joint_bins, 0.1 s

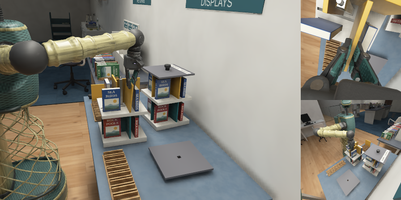R joints 134 73 52 105 -72 -94 -57, 639 -507 338, -7 5 -100, 99 -8 -8, 8. Torso joints 604. Base. Camera 275 -1562 725, 38 84 -39, 92 -40 4

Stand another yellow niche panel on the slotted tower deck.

128 128 128 127 128 128 127 0 128 128 128 128
